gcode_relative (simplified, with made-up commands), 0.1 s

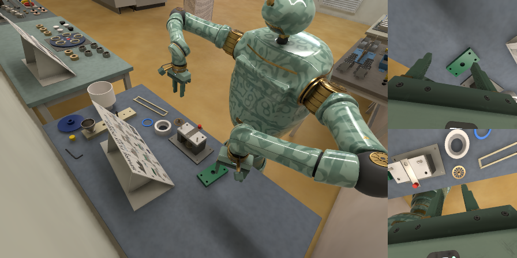R 376 -239 245, 1 1 -100, 26 -97 -1, 38. L 395 215 174, 0 1 -100, 64 -77 -1, 84. Base. Camera 730 435 792, -39 -57 -73, -86 50 7

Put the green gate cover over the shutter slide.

T1 G91 G1 X7.5 Y-21.5 Z11.9
T2 G91 G1 X-3.3 Y-17.8 Z-17.0 A-0.1 B0.1 C-5.8 S84.0
